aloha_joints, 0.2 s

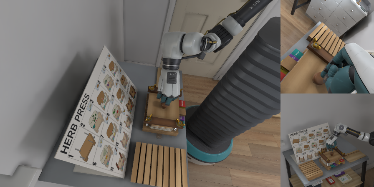R joints 20 17 94 41 -85 -37, 514 -254 143, -1 1 -100, 73 68 0, 0, tips 21 43 80, 18 42 122, 7 44 74, -10 41 66, -22 39 60. Torso joints 460. Base. Camera 841 -141 608, -46 -37 -80, -70 71 8
[0.357, 0.292, 1.634, 0.723, -1.492, -0.654, 0.00, 0.021, 0.043, 0.080, 0.018, 0.042, 0.122, 0.007, 0.044, 0.074, -0.010, 0.041, 0.066, -0.022, 0.039, 0.060, 0.460, 0.000, 0.000, 0.000]

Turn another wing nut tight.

[0.534, 0.220, 1.366, 0.635, -1.426, -0.732, 0.00, 0.021, 0.044, 0.080, 0.018, 0.047, 0.124, 0.007, 0.043, 0.075, -0.010, 0.040, 0.067, -0.022, 0.039, 0.060, 0.460, 0.000, 0.000, 0.000]
